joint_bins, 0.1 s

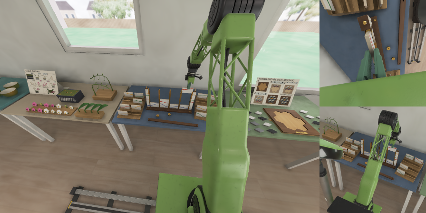R joints -3 37 100 0 44 -87, 861 36 1021, -1 -1 -100, -100 0 1, 10. Torso joints 663. Base. Camera 22 204 1588, 71 8 -70, 11 -99 0

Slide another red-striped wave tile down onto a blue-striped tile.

128 131 133 128 117 128 16 128 128 128 128
